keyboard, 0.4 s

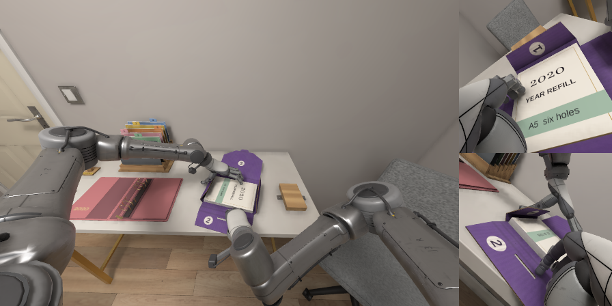R 8 551 297, -4 97 25, -14 -25 96, 46, tips 12 8 133, 16 94 135, 7 47 80, -11 43 71. L -36 547 505, 2 100 0, -100 2 -4, 104, tips 6 39 115, 25 -142 112, 7 -143 112, -11 -143 108. Base. Camera 556, 0 58 82, 100 0 0

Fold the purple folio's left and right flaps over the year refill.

R> r3 i1 x1 L> d4 r17 s3 k1 e8 l3
